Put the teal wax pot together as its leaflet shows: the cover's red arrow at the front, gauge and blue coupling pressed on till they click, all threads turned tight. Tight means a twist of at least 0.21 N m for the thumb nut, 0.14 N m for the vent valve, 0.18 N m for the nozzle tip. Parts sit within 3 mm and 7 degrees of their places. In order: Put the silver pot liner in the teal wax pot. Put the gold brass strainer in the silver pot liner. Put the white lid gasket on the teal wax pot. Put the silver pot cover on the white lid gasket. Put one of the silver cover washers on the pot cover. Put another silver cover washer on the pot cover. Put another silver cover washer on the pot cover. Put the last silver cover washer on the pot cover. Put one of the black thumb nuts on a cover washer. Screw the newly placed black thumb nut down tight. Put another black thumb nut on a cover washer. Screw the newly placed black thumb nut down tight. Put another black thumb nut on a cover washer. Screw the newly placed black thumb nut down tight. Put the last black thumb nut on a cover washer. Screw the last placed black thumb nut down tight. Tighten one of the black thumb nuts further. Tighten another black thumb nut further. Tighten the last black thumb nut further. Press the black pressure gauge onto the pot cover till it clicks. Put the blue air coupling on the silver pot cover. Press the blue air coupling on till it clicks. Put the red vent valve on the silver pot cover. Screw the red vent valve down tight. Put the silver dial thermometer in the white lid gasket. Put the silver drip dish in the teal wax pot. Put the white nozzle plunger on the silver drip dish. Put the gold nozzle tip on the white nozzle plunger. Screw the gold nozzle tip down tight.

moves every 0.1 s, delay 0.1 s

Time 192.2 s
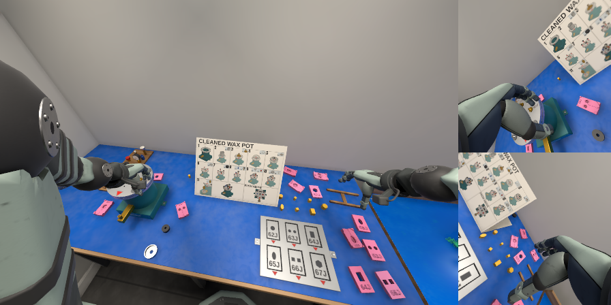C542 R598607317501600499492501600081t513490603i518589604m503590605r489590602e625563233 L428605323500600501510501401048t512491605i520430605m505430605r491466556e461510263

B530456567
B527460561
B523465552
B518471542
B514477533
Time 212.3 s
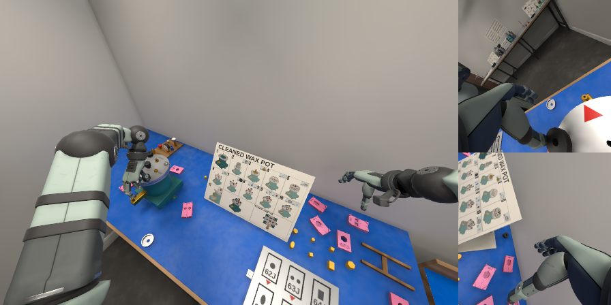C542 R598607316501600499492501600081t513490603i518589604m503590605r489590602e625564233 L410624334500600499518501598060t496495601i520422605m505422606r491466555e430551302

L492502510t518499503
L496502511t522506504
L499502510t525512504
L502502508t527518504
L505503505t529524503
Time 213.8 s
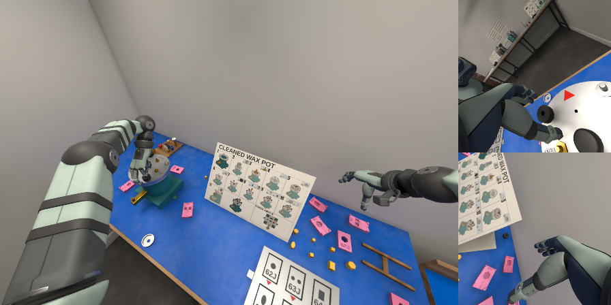C542 R598607316501600499492501600081t513490603i518589604m503590605r489590602e626564232 L413621346499600499517502599067t520502604i520422605m505422606r491466555e427558303

Lt495498500
hold
hold
Lt499500500
hold
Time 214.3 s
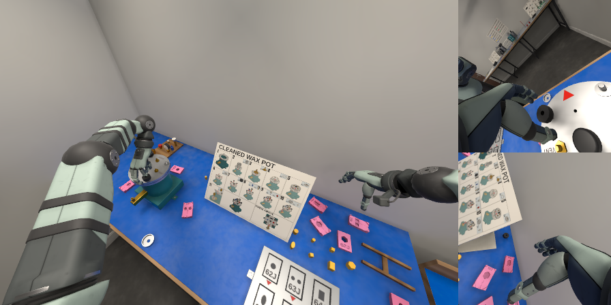C542 R598607316501600499492501600081t513490603i518589604m503590605r489590602e626564232 L413621346499600499517501599064t513499605i520422605m505422606r491466555e427559303

L500500498
hold
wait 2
Rr500499500
Ri501500500r500485501
Ri502500500m501500500r500459492
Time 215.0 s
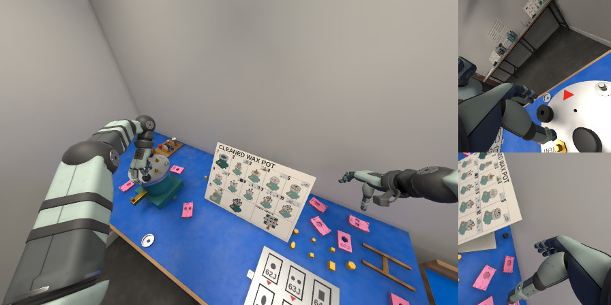C542 R598607316502600499492501600081t513490603i518589604m503590605r489589602e626564232 L413621346499600499517501598064t512499605i520422605m505422606r491466555e427559303

Rm502500500r502446467
Rr502460457
Rr502482464
hold
Rr501499494
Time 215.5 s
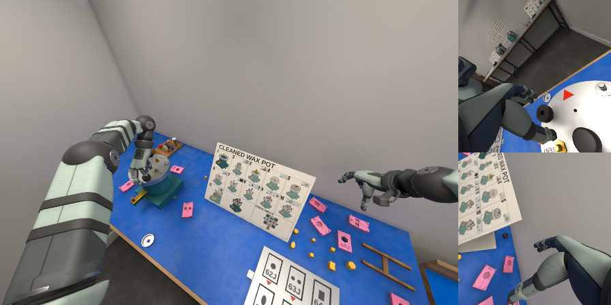C542 R598607316502600499492501600081t513490603i520589604m505590605r491534561e626564232 L413621346499600499517501598064t512499605i520422605m505422606r491466555e427559303

Rt500501500i500496501m500499500r500500496 L500499498500499500500
R500504501500498500500t500504501i500493501m500495500 L500496498500497500500
R500509504500494499500t500508501i500490501m500492500r500501498 L500492497500494500500
R500517509501489498500t500510501i500489500m500489500 L500490496500486500500
R501524513501486497500t500511501i500489500m500489500 L500491495500478499500
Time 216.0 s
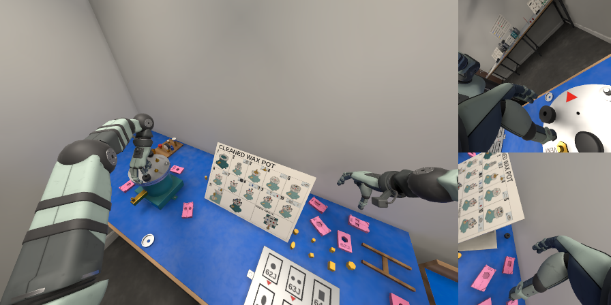C542 R599610318503600499485501599075t513495604i520580606m505584605r492534556e626564232 L414619346499600499510501600064t512499605i520422605m505422606r491466555e426558303

R501528515501483497500t500511500i500489500m500489500 L500492494500472499500
R501530516501482497500t500511500i500495500m500489500 L500494493500470500500
R501531516502482497500t500504500i500496500m500495500 L501495492500469500500
R502531515502482497500t500504500m500496500 L501495492500468500500
R502530515502482497500t500503500i500498500 L500494492500467500500
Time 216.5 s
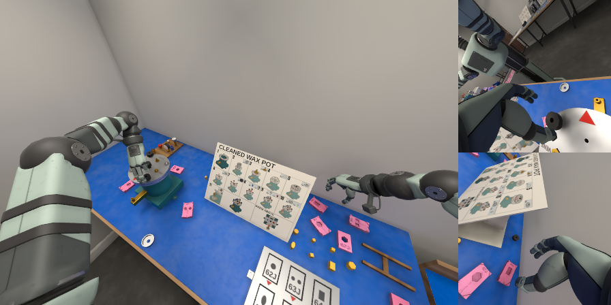C542 R600627327508600502454502589048t513508605i520569605m505570605r492534556e625564238 L414615343500600499455501589064t512499605i520422605m505422606r491466555e418552298

R501530516503482497500t501515498i500493499m500493498r500500498 L501494493500468499500
R501531516503482498500t500501500i500499500m500499500r500500499 L501495493500468499500
R502531516503482498500t500499500i500501500 L501495493500468500500
R502529515503482498500r500500501 L501494493500468500500
R502527513503484498500 L501494492500469500500
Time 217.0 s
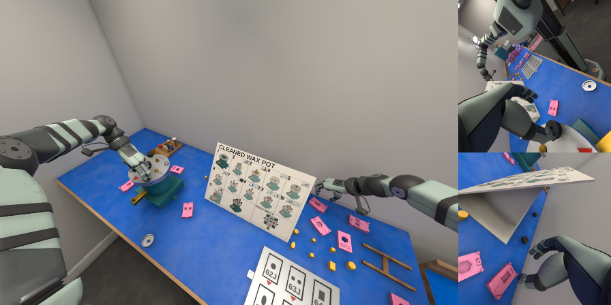C542 R601644337511599510426501567042t513513605i520567605m505567605r492534555e621563253 L415613340500600499411500546064t512499605i520422605m505422606r491466555e407543287

R502520510502488498500 L500495492500469500500
R501513506502492499500 L500495492500468500500
R500506503501496500500 L501494492500468500500e483490469
L501494492500468500500
L501494493501469500500
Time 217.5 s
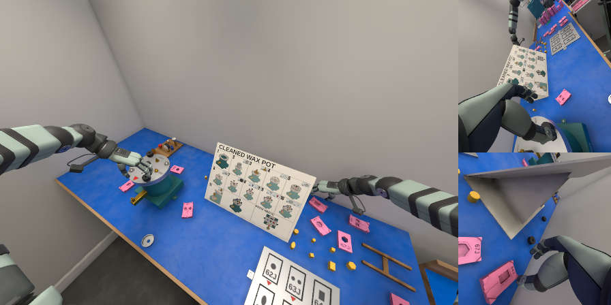C542 R602653341510598514415501553044t513511605i520567605m505568605r492534556e617567263 L416610336501600500401501485064t512499605i520422605m505422606r491466555e398535270

L501495493501469500500
L501495493500468501500
L501496494500468501500e514476483
L502496494500469500500e538461496
L503495493500469500500e547461501
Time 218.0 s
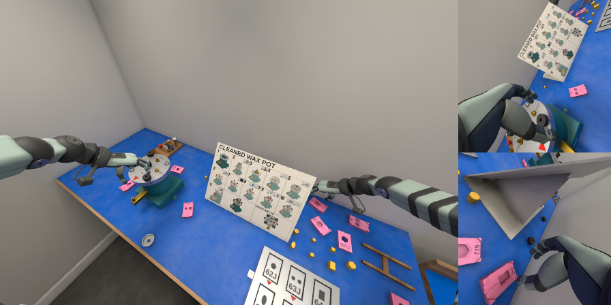C542 R602653342510598514415501553044t513511605i520567605m505568605r492534556e617567264 L417608333500600501428500430064t512499605i520422605m505422606r491466555e396528255

L503495493500469500500e544470502
L502496494500471500500e539477502
L500497495500478500500e532484504
L499498496500486500500e525490506
R499499499 L499500497500493500500e514496505
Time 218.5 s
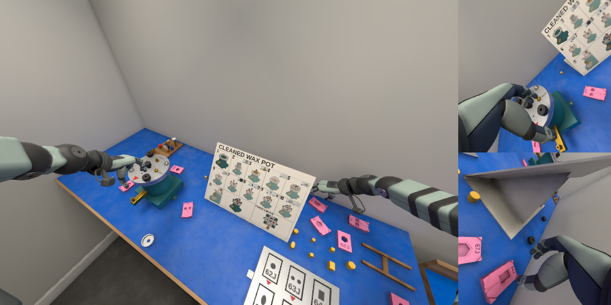C542 R601653342510598514415501553044t513511605i520567605m505568605r492534556e616567264 L417606330500600500471500404064t512499605i520422605m505422606r491466555e418512255

hold
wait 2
L499499499
hold
L499499500
hold
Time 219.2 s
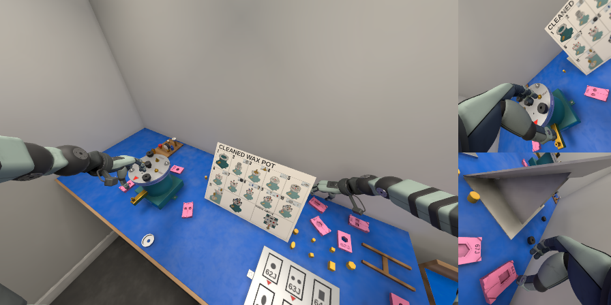C542 R601653342510598514415501553044t513511605i520567605m505568605r492534556e617567264 L417606330500600500475500403064t512499605i520422605m505422606r491466555e422511256

hold
R496501502
R492503505
R487506510
R483509513
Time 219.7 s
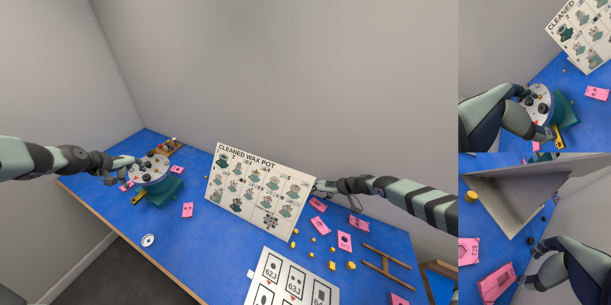C542 R600654343510598514415501553044t513511605i520567605m505568605r492534556e616568265 L417606330500600500475500403064t512499605i520422605m505422606r491466555e422511256

R480510515
R480510516
R480510516501500500500
R480509515e487512516
R480508515e486514516
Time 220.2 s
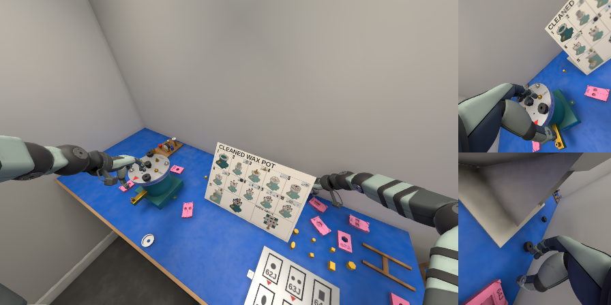C542 R590660352510598514415501553044t513511605i520567605m505568605r492534556e609572274 L417606330500600500475500403064t512499605i520422605m505422606r491466555e422511256

R479507515
R479506515
R480506514
R485504510
R489502506
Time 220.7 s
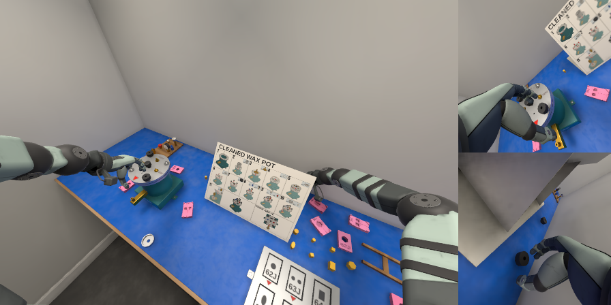C542 R578664360510598514415501553044t513511605i520567605m505568605r492534556e601577283 L417605330500600500475500403064t512499605i520422605m505422606r491466555e422511256

R495500503
hold
hold
L500499499
hold
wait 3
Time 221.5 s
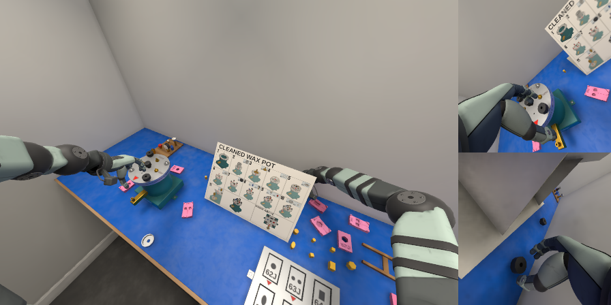C542 R576665362510598515415501553044t513511605i520567605m505568605r492534556e599578284 L417605330500600500475500403064t512499605i520422605m505422606r491466555e422511256

R500503498
R500507498
R500511498
R500512498
R500510498
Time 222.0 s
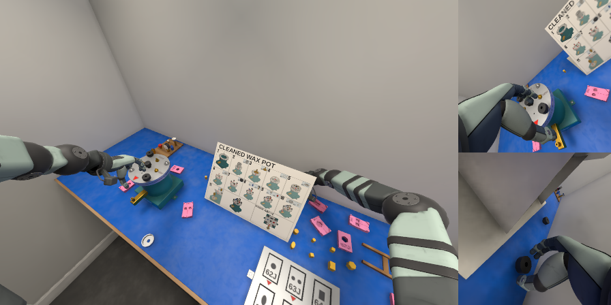C542 R576669362510598515415501553044t513511605i520567605m505568605r492534556e598580285 L417605330500600500475500403064t512499605i520422605m505422606r491466555e422511256

R500506499
R500503499
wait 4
Rt500504500i500497500m500496500
Rt500506500i500495500m500495500
Rm500495500
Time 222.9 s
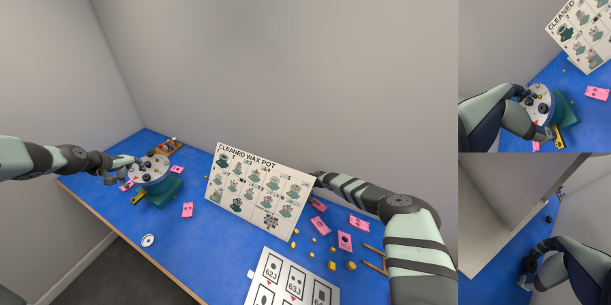C542 R576671362510598515415501553043t513511605i520567605m505567605r492534556e598583285 L417605330500600500475500403064t512499605i520422605m505422606r491466555e422511256

Rt500505500i500495500m500495500
Rt500504500i500495500m500495500
Rt500504500i500495500m500495500
Rt500504500i500495500m500495500
Rt500502500i500495500m500495500
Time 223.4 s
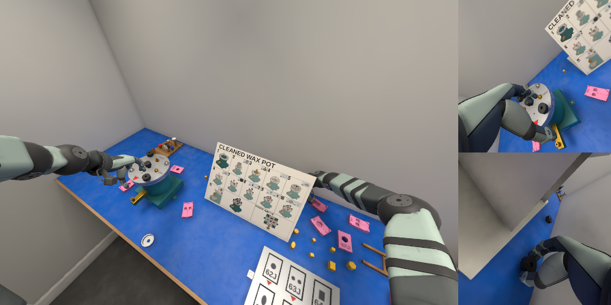C542 R576671362510598515415501553028t513519605i520559605m505559605r492534556e598582285 L417605330500600500475500403064t512499605i520422605m505422606r491466555e422511256

Rt500503499i500499499m500498499
Rt500511497i500496499m500496498r500500498
Rt501518495i499494498m500494497
Rt501520495i499492498m500492497r500500497
Rt502518495i499490498m500491497
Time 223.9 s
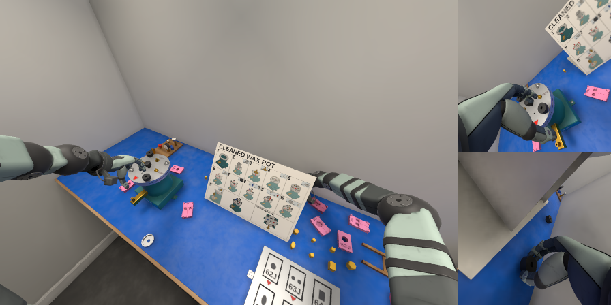C542 R576671362510598515415501553024t513520604i520558605m505557605r492534554e598582285 L417605330500600500475500403064t512499605i520422605m505422606r491466555e422511256

Rr500500498
Rr500500498
Rr500500498
hold
R500498499r500500498
R500496499
